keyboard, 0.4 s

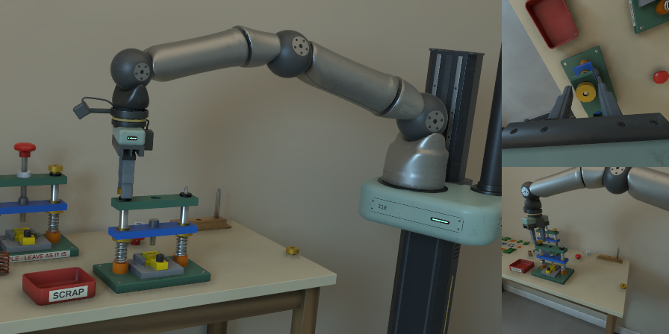R -207 322 1327, 0 100 1, -28 -1 96, 39. Base. Camera 1304, 2 19 98, 100 -9 0

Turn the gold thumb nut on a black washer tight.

> w1 e38 x39
